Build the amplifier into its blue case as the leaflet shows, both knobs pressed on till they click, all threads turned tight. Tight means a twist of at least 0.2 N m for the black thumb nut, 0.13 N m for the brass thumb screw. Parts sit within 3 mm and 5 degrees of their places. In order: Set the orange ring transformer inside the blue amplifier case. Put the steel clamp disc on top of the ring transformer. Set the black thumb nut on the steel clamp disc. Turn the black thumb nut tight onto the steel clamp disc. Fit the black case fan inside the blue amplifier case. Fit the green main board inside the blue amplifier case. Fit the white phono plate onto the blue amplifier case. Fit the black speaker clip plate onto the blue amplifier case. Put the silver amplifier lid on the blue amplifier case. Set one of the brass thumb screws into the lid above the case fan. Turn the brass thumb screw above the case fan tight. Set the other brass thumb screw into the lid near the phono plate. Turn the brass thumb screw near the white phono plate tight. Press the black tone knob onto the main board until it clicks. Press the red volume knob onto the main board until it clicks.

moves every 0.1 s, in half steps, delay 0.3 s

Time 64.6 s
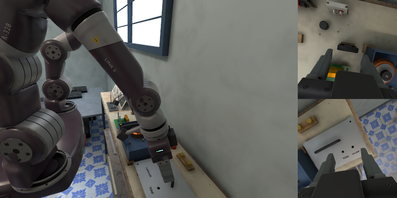C522 R518587330530595504508502400060e452481324 L488607440526596511537501407067e436493422

hold
hold
R499500502 L497498501
L497500503
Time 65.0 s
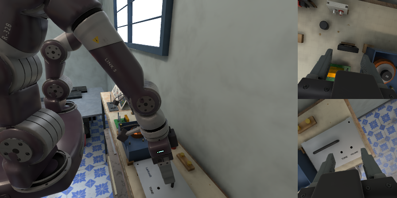C522 R518587330530595503508501400060e452481324 L487607440526596511537501407067e436493422

hold
R497498501
hold
hold
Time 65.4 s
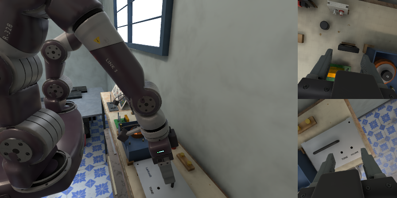C522 R518587330530595503508501400060e452481324 L487607440526596511537501407067e436493422

L506516502
L512534502498500499494
L510530501
hold
L497500501
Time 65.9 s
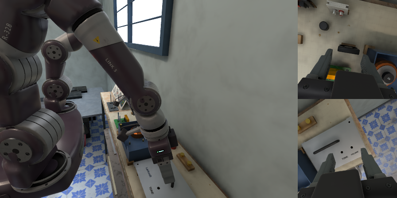C522 R518587330530595503508501400060e452481324 L488609441526596511537501407066e437494423

hold
L498498499501500498482
L500498500
hold
